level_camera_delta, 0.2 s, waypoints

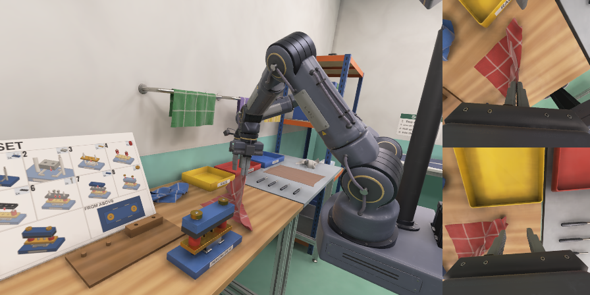R 105 294 1021, 0 100 0, 59 0 80, 44. L 114 264 844, -1 100 0, 99 1 13, 2. Base. Camera 406, 2 20 98, 100 -9 0

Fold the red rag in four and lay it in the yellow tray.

R500500500500499500500 L517502502500499499499 B500500500
